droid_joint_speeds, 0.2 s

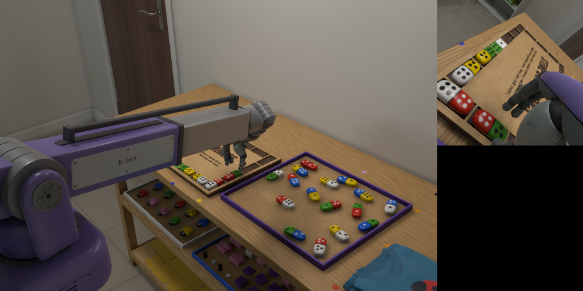R joints -7 77 235 38 -74 -91, 734 193 64, 1 0 -100, 3 100 0, 39, tips 15 20 122, 24 74 123, 6 74 123, -8 29 70, -18 30 60. Torso joints 688. Base. Camera -158 -793 883, 56 67 -49, 74 -67 -6

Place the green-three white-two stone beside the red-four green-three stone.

[0.16, 0.10, 0.051, -0.02, -0.07, -0.14, 0.55, 0.000, 0.000, 0.000, 0.000, 0.000, 0.000, 0.000, 0.000, 0.000, -0.003, 0.004, 0.011, -0.001, 0.001, 0.020, 0.000, 0.000, 0.000, 0.00]
